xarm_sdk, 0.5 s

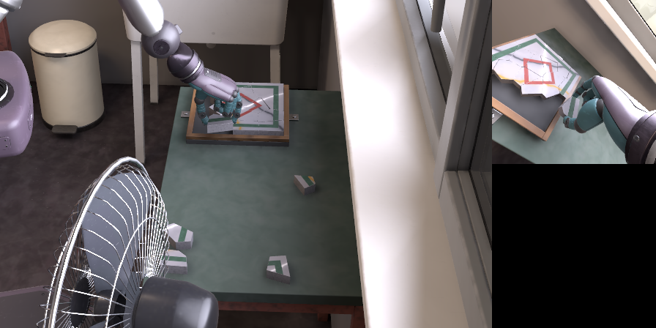R 539 50 68, 1 0 -100, 99 -15 1, 29, tips 15 17 124, 15 76 125, 7 45 62, -11 43 56, -22 42 51. Base. Camera 235 -1382 1052, 20 77 -60, 97 -24 1
arm.set_servo_cartesian([538.6, 49.5, 68.4, 179.2, -0.1, 81.6])
arm.set_gripper_position(258)
arm.move_thumb(15.3, 16.5, 123.9)
arm.move_index(15.1, 76.3, 124.9)
arm.move_middle(6.5, 45.1, 62.5)
arm.move_ring(-10.6, 42.5, 56.0)
arm.move_little(-22.1, 41.7, 51.2)
base.move(0.0, 0.0, 0.0)

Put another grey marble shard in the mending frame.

arm.set_servo_cartesian([533.5, 88.2, 62.2, 179.2, 0.0, 66.4])
arm.set_gripper_position(124)
arm.move_thumb(16.3, 33.4, 120.9)
arm.move_index(17.1, 59.7, 121.9)
arm.move_middle(6.5, 45.1, 62.4)
arm.move_ring(-10.8, 42.8, 55.7)
arm.move_little(-21.4, 40.8, 52.0)
base.move(-0.1, 0.0, 0.0)
